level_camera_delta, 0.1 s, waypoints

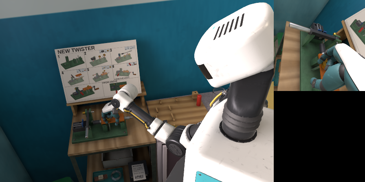R -183 805 847, 0 100 -1, -93 1 37, 23, tips 15 22 124, 16 76 126, 6 44 74, -10 40 66, -22 39 59. Base. Camera 911, -4 59 81, 100 7 0

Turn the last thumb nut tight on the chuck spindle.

R489499508500501500502t500500500i497502500m500500500r500501499l501500499 B500500500
